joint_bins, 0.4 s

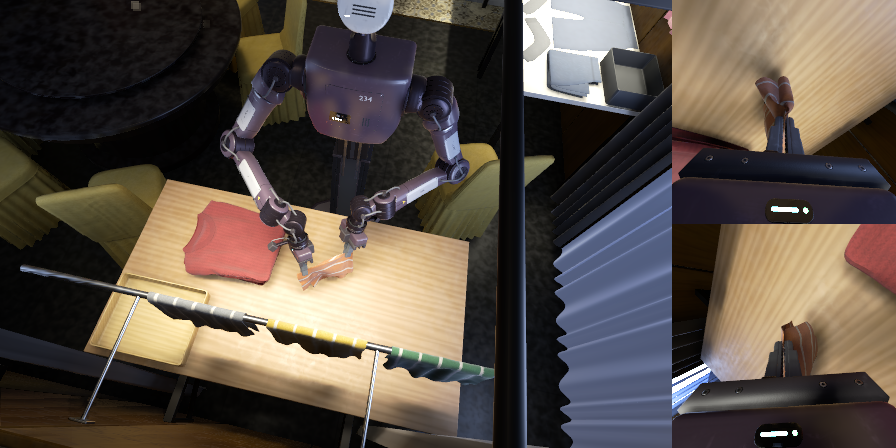R joints 22 31 -46 98 -46 -52 -30, 497 -70 974, 41 21 -89, -70 -55 -46, 3. L joints 1 29 -43 114 -25 -73 21, 396 63 972, 39 -9 -92, 75 60 27, 3. Torso joints 940. Base. Camera 942 78 2265, -45 -5 -89, -20 98 4

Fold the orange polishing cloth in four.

115 142 124 151 172 118 137 12 163 150 95 130 138 135 110 13 128 128 128 128
